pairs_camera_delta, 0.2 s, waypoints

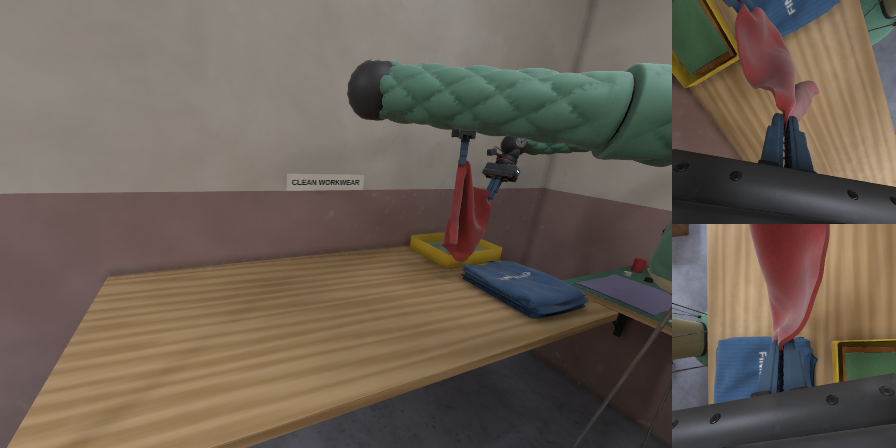R 567 -106 1108, -44 90 0, -56 -27 79, 3. L 428 -214 1015, 0 95 31, -29 30 -91, 4. Base. Camera 531, 7 -96 -28

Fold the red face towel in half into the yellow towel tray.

R: position x=+40 y=-28 z=+26 rotation rx=+3.9 ry=+5.4 rz=-5.9 grip=-2 | L: position x=+21 y=+4 z=+25 rotation rx=+0.3 ry=-11.1 rz=-5.2 grip=-2 | base forward=+0 left=-1 turn_left=+0.0
